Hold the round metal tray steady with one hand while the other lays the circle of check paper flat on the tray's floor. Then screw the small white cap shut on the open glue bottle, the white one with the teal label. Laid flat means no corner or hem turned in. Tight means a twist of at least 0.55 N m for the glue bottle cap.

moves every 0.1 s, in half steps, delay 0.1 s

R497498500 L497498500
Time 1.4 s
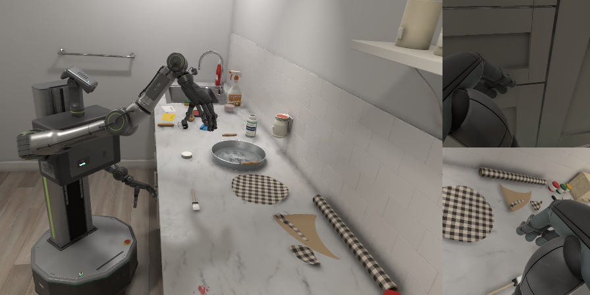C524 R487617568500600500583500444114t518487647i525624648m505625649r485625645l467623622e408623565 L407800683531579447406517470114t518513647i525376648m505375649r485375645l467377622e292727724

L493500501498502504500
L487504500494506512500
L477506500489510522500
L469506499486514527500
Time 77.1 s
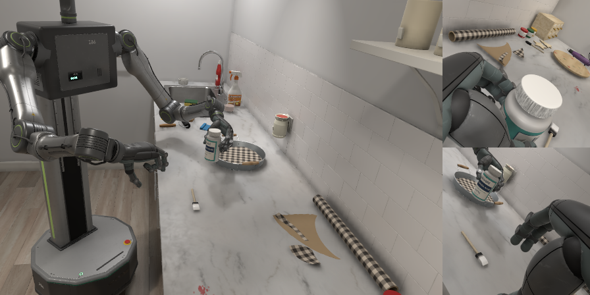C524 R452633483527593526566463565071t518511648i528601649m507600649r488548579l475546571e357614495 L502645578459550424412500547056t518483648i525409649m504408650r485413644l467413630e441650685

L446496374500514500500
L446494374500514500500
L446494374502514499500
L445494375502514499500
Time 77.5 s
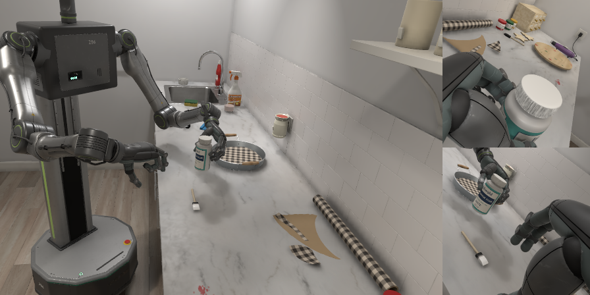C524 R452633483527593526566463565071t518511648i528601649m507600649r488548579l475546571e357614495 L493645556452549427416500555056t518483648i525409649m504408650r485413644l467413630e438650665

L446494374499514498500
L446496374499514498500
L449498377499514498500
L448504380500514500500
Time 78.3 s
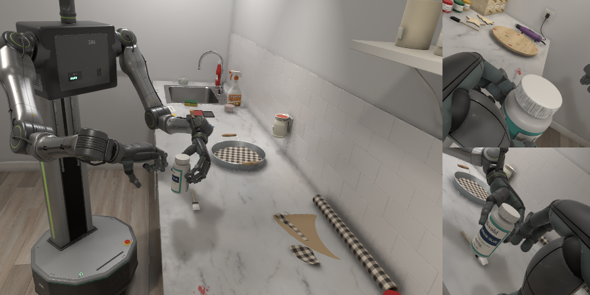C524 R452633483527593526566462565071t518511648i528601649m507600649r488548579l475546571e357614495 L475648514440549438428500570056t518483648i525409649m504408650r485413644l467413630e433638630

R520502538484492515500 L492574481499510498500t501459489r501504500
R528506552478486520500 L497572490499508498500
R537512563473482524500 L499558496
R547516572471478525500 L500542500502502499500
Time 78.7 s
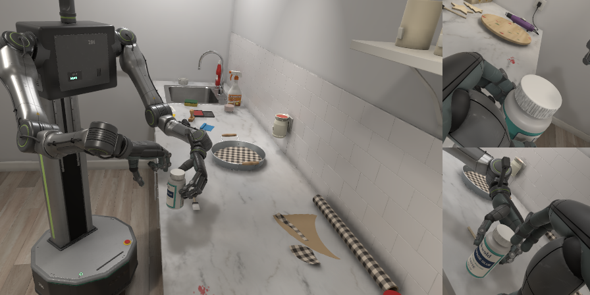C524 R454635487519596520566473570072t518511648i528601649m507600649r488548579l475546571e362613498 L472661508435549442433500575056t517483648i525409649m504408650r485413645l467413630e435633625

R558522579473474521500 L500526503
R566526583477470516500 L498518504
R563526580482470512500 L499512506
R556522568486474508500
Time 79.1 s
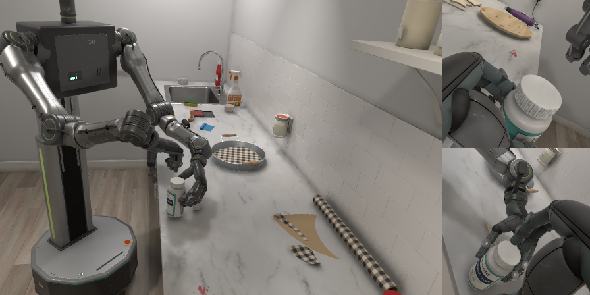C524 R463639499504600506557493582072t518511648i528601649m507600649r488548579l475546571e378608509 L472667508435550443434500575056t517483648i525409649m504408650r485413645l467413630e437630624

R539514549491482505500
R518506526496490501500
L495496504
hold
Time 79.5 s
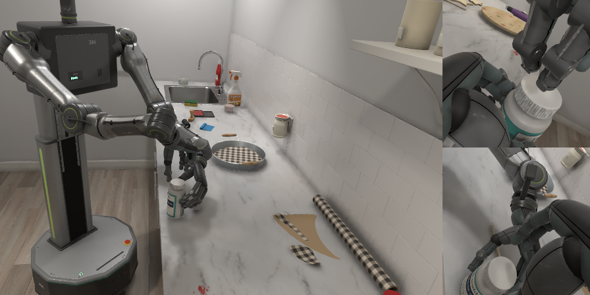C524 R471643508500600500546500589072t518511648i528601649m507600649r488548579l475546571e388601517 L473669508435550443434500575056t517483648i525409649m504408650r485413645l467413630e437630623

hold
hold
hold
hold
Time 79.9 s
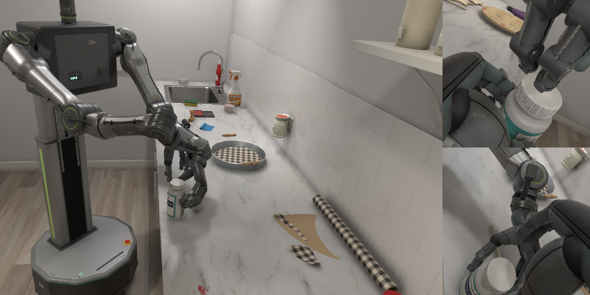C524 R471643507500600500546500589072t518511648i528601649m507600649r488548579l475546571e388601517 L473669508435550443434500575056t517483648i525409649m504408650r485413645l467413630e437630623

hold
R495496504
hold
hold
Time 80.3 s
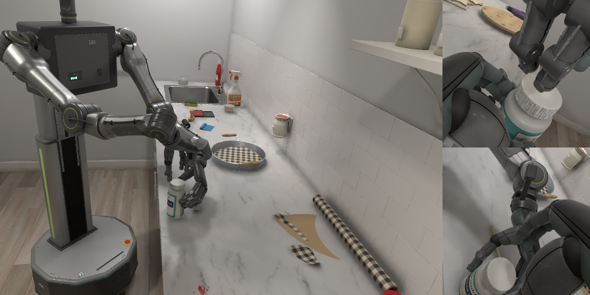C524 R471643508500600500546500589072t518511648i528601649m507600649r488548579l475546571e388602517 L473669508435550443434500575056t517483648i525409649m504408650r485413645l467413630e437630623

hold
R499512506t500502500i500498500m500498500
R502526506t500503500
R502536506t501513499i500493500m500494499r500500498l500500498
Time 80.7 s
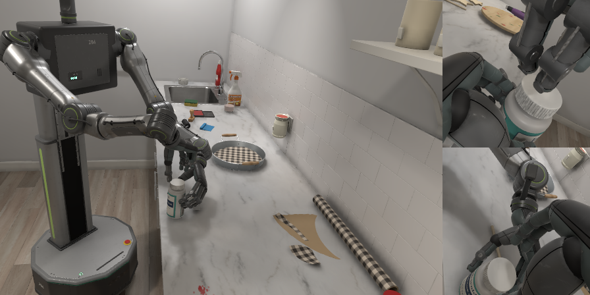C524 R471644508500600500546500589070t518512648i528600649m507600649r488548579l475546571e388602517 L473669508435550443434500575056t517483648i525409649m504408650r485413645l467413630e437630623

R502534506t500501500i500499500m501500500r499500500l500500499
R499528506m500500501
R498524507i500502500m500501501r500500501l500500501
R497522505
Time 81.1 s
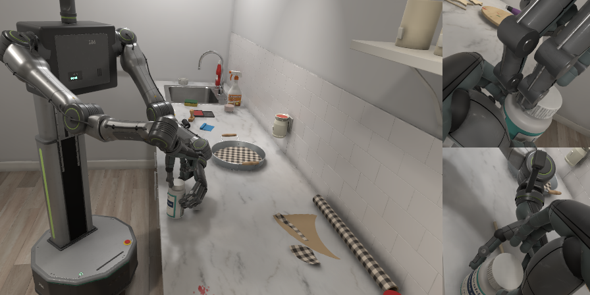C524 R472650508500600500546500589065t518515648i528598649m508598649r488548578l475546570e389602518 L473669508435550443434500575056t517483648i525409649m504408650r485413645l467413630e437630623

R497520505
R495514504
hold
hold
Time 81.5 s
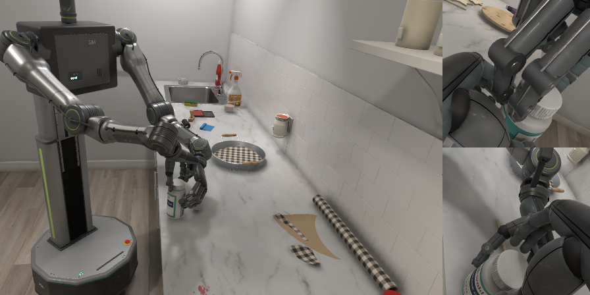C524 R472654508500600500546500589066t518514648i528598649m507598649r488548578l475546571e389603519 L473669508435550443434500575056t517483648i525409649m504408650r485413645l467413630e437630623

hold
Rt500502500i500498500m500498500
Rt500505500i500495500m500495500
Rt500505500i500495500m500495500 Lt503459489m501516495r501505499
Rt500505500i500495500m500495500
Rt500504500i500495500m500494500
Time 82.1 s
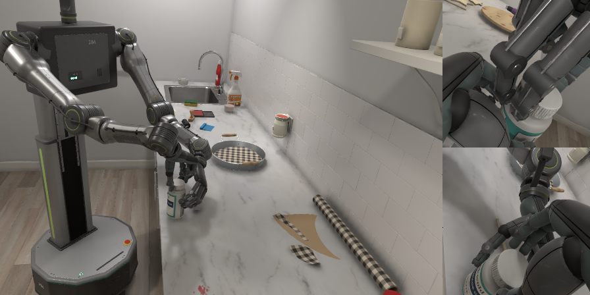C524 R472654508500600500546500589057t518518648i528593649m507593649r488548578l475546571e389603519 L473669508435550443434500575056t517483648i525409649m504408650r485413645l467413630e437630623

Rt500504500i500495500m500494500
Rt500504500i500496500m500494500
Rt500499500i500496500m500494500
Ri500496500m500499499
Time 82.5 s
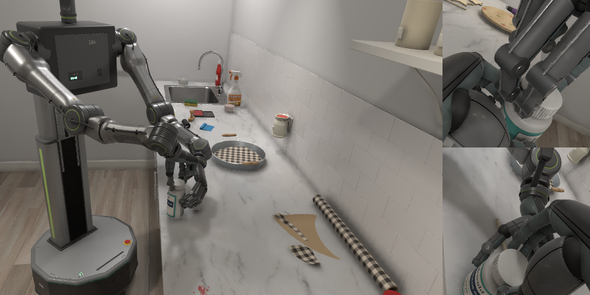C524 R472654508500600500546500589048t518521648i528587649m507586650r488548578l475546571e389603519 L473669508435550443434500575056t518483648i525409649m505408649r485413645l467413630e437630623

Ri500496500m500500499
Ri500496500
Rt500508499i500498500m500495499r500500499l500500499
Rt501516498i499495499m500492499r500500497l501500497
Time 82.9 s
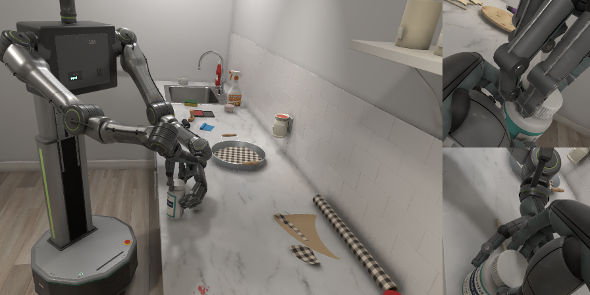C524 R472654508500600500546500589048t518519648i528584649m507586649r488548578l475546571e389603519 L473669508435550443434500575056t518483648i525409649m505408649r485413645l467413630e437630623

Rt501521496i499492498m500490497r500500496
Rl501501497
R495498504t501520496i499490498m500489497r500500497l501501497
R495500504500504500500r500500497l501501497
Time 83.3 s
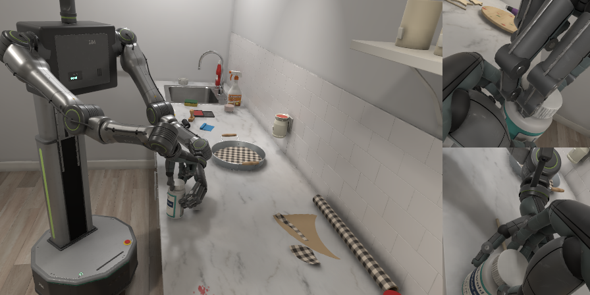C524 R472654508500600500546500589044t518522648i528584649m507584649r488548575l475547567e389603519 L473669508435550443434500575056t518483648i525409649m505408649r485413645l467413630e437630623

R495500504500520500500r500500497l500500497
R495500504500540500500r500501497l500500497
R495500504500554500500r500501497
R495500504500562500500r500501497l500501497
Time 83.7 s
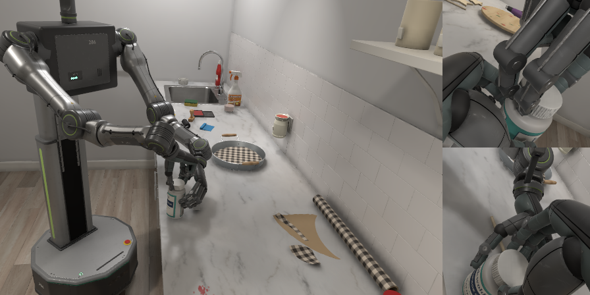C524 R472654508500600500558500582044t517522648i528584649m508584649r489548571l475547563e386608519 L473669508435550443434500575056t518483648i525409649m505408649r485413645l467413630e437630623

R498500504500576500500
R498500504500590500500t503520497r499501498
R498500504500600500500l500501499
R497500505500606500500
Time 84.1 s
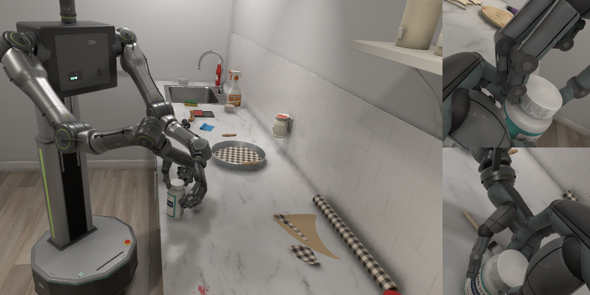C524 R472654508500600500588500547044t517522648i528584649m508584649r488549568l474548561e378622522 L473669508435550443434500575056t518483648i525410649m505409649r485413645l467413630e437630623

R497500505500610500500t504520496r500502499
R498500504500614500500
R498500504498614501500
R498500504498616501500
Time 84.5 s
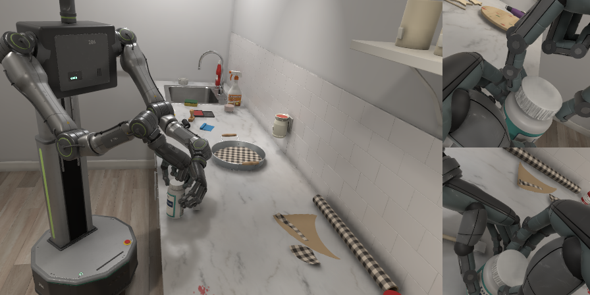C524 R472654508500600501599500484044t517522648i528584649m508584649r488551567l474549561e373634533 L472669508435550443434500575056t517483648i525410649m505409649r485413645l467413630e437630623

R497500505498616501500
R498500507498616501500
R498498507497614502500
R498498507498614504500
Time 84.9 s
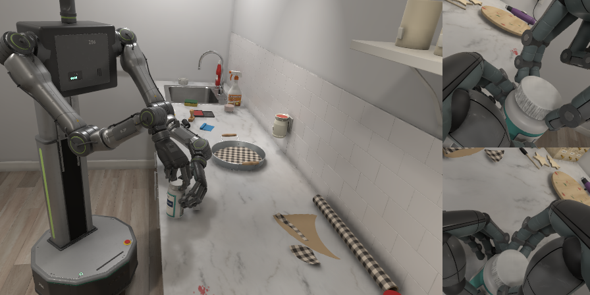C524 R472654508501600501566500425044t517522648i528584649m508584649r488551567l474549561e378637548 L473669508435550443434500575056t517484648i525410649m505409649r485414645l467413630e437630623

R498498507498612504500
R499498506500610503500
R499498506500602503500
R499498506501594502500
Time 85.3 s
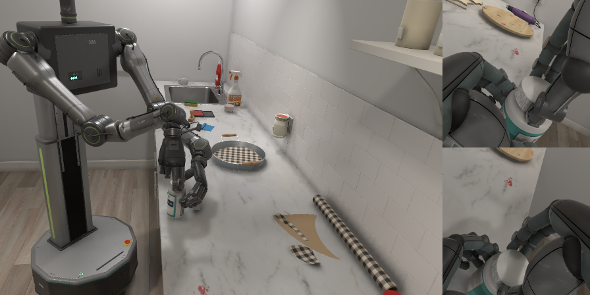C524 R472654508501600500506500400044t518522648i528584649m508584649r488551567l474549561e388628555 L473669508435550443434500575056t518484648i525410649m505409649r485414644l467413630e437630623

R498498507501586502500 Lt503457489m501514496r500503500
R497496505501568502500t504520496
R497496505501546502500
R497496505503528500500
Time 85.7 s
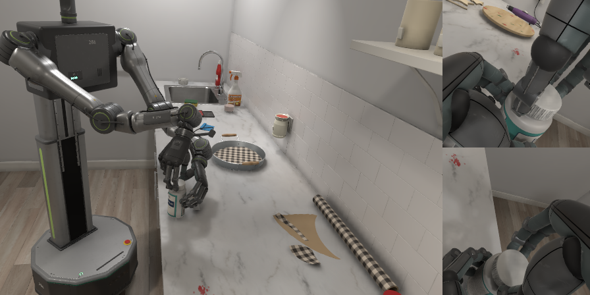C524 R472654508500600499459499409044t518522648i528584649m508584649r488551567l474549561e398613553 L473669508435550443434500575056t518484648i525410649m505409649r485413645l467413630e437629624

R497496505503522498500
R497496505503520498500
R498496504502520499500
R498496504503520500500
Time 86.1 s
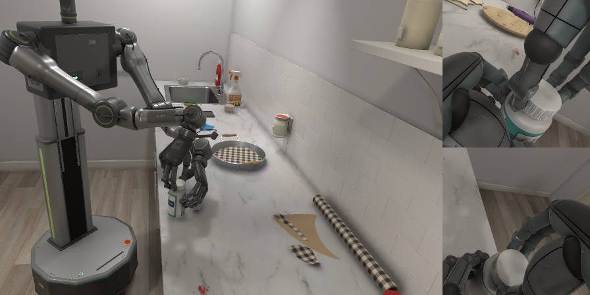C524 R472654508500600499447499415044t519522648i528584649m508584649r488551567l474549561e401607551 L473669508435551443434500575056t517483648i525410649m505409649r485413645l467413630e437630624

R498496504502520499500
R497496505503520498500
R498496504503520498500
R495496504503520498500
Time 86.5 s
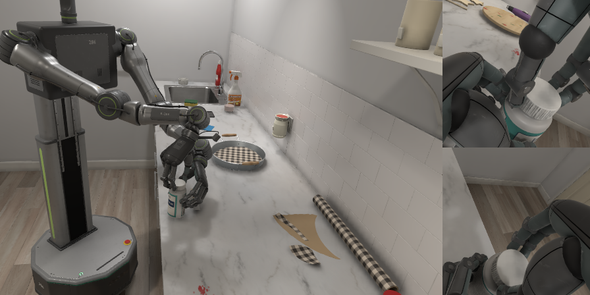C524 R472654508499600499437498422044t518522648i528584649m508584649r488551567l474549561e405599550 L474669508435550443434500575056t517483648i525410649m505409649r485413645l467413630e437629623

R492496506503518498500e534388501
Re520424502
hold
hold
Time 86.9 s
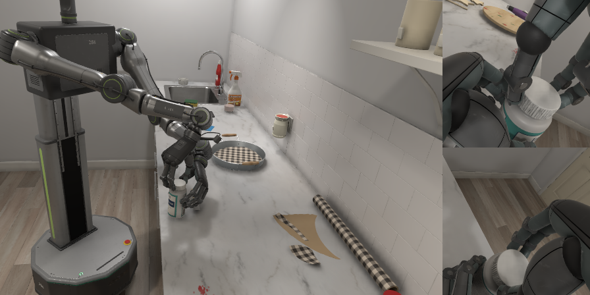C524 R473654508499600499430498428044t518522648i528584649m508584649r488551567l474549561e410583550 L474669508435551443434500575056t517483648i525410649m505409649r485413645l467413630e437629623

hold
Rt503514498i499493499m500492498
Rt501504500i500498500m500498500
Rt500499500i500501500m500501500
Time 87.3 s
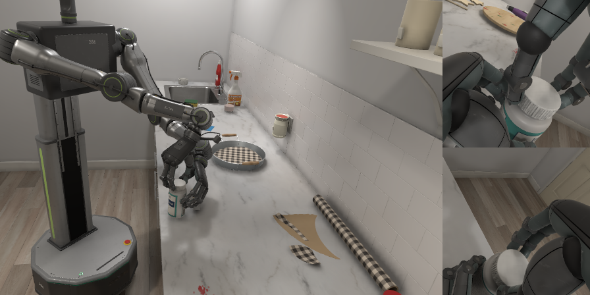C524 R473654508499600499430499428045t518522648i528584649m508584649r488551567l474549561e410581551 L474669508435551443434500575056t517483648i525410649m505409649r485413645l467413630e437629623

R491496505
Rt500499500
Rt500499500i500501500m501500500
Rt500497500i500503500m500502500
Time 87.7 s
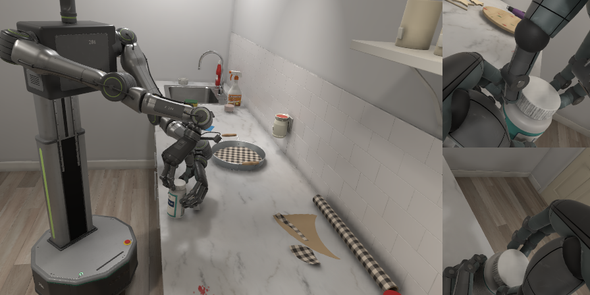C524 R473654508499600500430499428048t518520648i529586649m507587649r488551567l474549561e410581550 L473669508435550443434500575056t518483648i525410649m505409649r485413645l467413630e437629623

Rt500494500i500508500m500508500r500498503l501498502
Rt500496500i499509500m500509500r500499505l501498506
Ri500505500m500508500r500499504l500499505
Rt500501500i500501500m500502500r500499507l500499503
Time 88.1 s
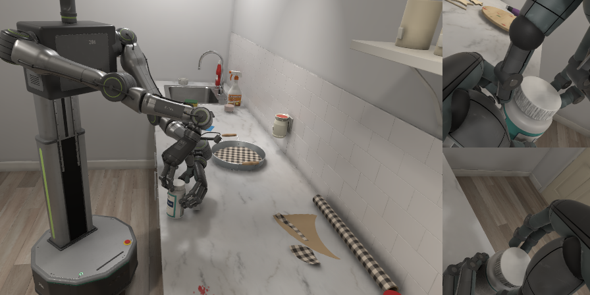C524 R473654508500600500430500428062t518516648i528595649m508596649r488549571l475547564e410581550 L473669508435550443434500575056t518483648i525410649m505409649r485413645l467413630e437630623

Rm500498500l500500502
Rr500499506
R490496503500496500500r500500503l501500502e502476503
R490496503500492500500l500500502e509460508
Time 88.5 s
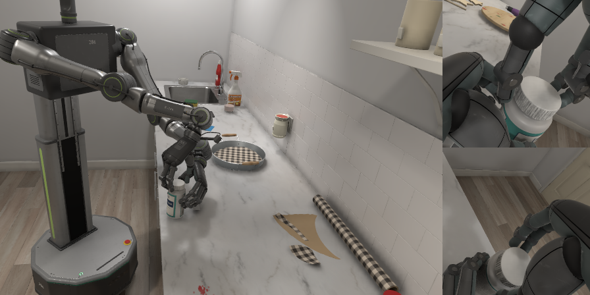C524 R473654508500600500430500428060t518517648i528595649m508595649r488548578l474547567e410581550 L473669508435550443434500575056t518483648i525410649m505409649r485413645l467413630e437630623

Rl500500502e507462509
Rl500500502
Lt504458489r501504500
Rl501500501
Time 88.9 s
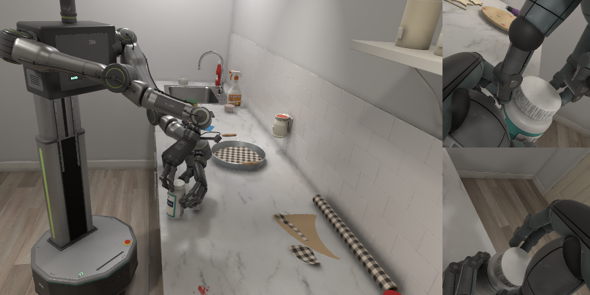C524 R473654508500600500433500426060t518517648i528595649m508595649r488548578l474547570e412574552 L473669508435550443434500575056t518483648i525410649m505409649r485413645l467413630e437630623

hold
Lr500505499
hold
Rt500504500i500496500m500496500
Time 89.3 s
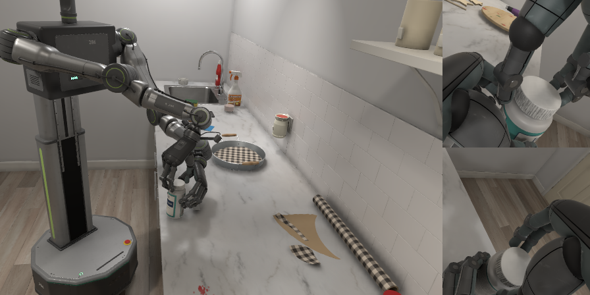C524 R473654508500600500433500426060t518517648i528595649m508595649r488548578l475547570e412574552 L473669508435550443434500575056t518483648i525410649m505409649r485414645l467413630e437630623

Rt500505500i500495500m500495500
Rt500505500i500495500m500495500
Rt500505500i500494500m500500499
Rt500504500i500494500m500501500
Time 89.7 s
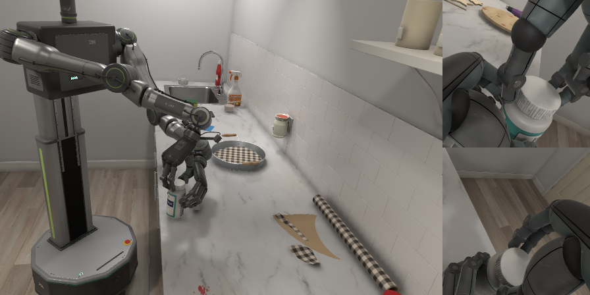C524 R473654508500600500433500426051t518522648i528590649m508591649r488548578l475547570e412574552 L473669508435550443434500575056t518483648i525410649m505409649r485414645l467413630e437630623

Rt500504500i500499500
Rt500505499
Rt500508498i499493499m500496499
Rt502522495i498484497m500488497r500500497l500500498
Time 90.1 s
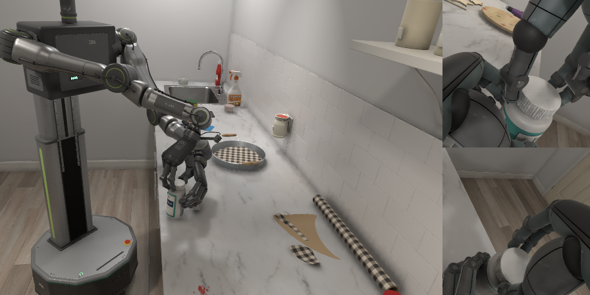C524 R473654508500600500433500426047t518526648i529589650m508593649r488548578l475547570e412574552 L473669508435550443434500575056t519483648i525410649m505409649r485414645l467413630e437630623

Rt503534489i498477494m499481494l500500497
Rt504538487i498477493m499482494r500500496
Rt504539487i497477494m499482495r500500497l501501497
R488496504500502500500r500500497l501501497
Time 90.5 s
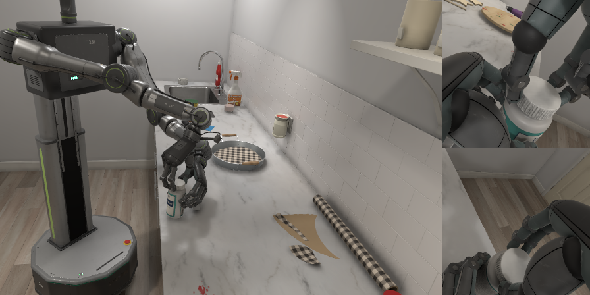C524 R473655508500600500433500426043t518527648i529586649m507589648r488548575l475547567e412574552 L473669508435550443434500575056t519483648i525410649m505409649r485414645l467413630e437630623

R488496504500506500500r500500497l501501497e480568485
R485496504r500500497l500500497e481576482 Le509486493
R484496502500506497500r500501497l500500497
Rr499501497
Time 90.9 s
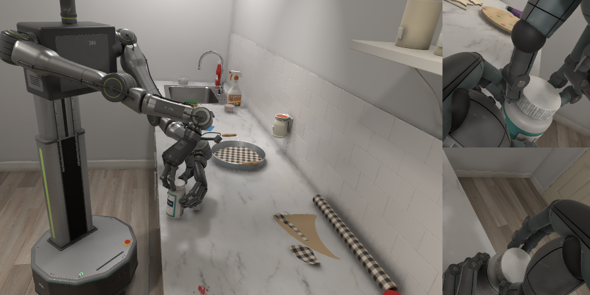C524 R473654508499600500431500428043t518527648i528586649m507590649r489548571l475548563e410582551 L473669508435550443434500575056t518483648i525410649m505409649r485414645l467413630e437631624

hold
R487494506500500500500r499501498l500501499
hold
hold
